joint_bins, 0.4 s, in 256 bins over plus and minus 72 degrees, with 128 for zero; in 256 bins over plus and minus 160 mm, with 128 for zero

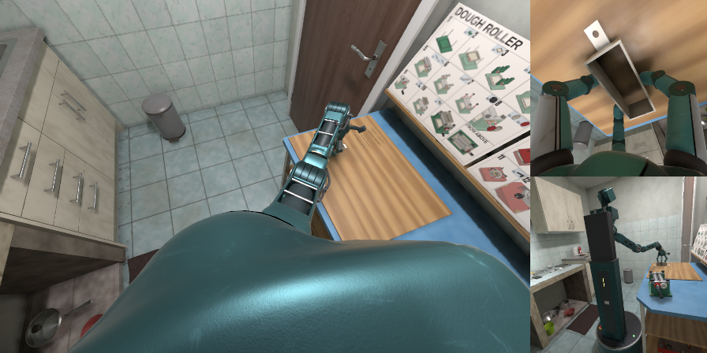R joints 46 47 52 -11 -61 -163, 484 -451 39, 0 0 -100, -48 88 0, 62, tips 0 -38 152, 37 21 152, -32 19 152. Torso joints 656. Base. Camera 91 -22 712, 45 -16 -88, -34 -94 0

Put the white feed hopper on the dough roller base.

132 121 154 128 109 127 82 128 128 128 128 128 128 128 128 128 128 128 128 128
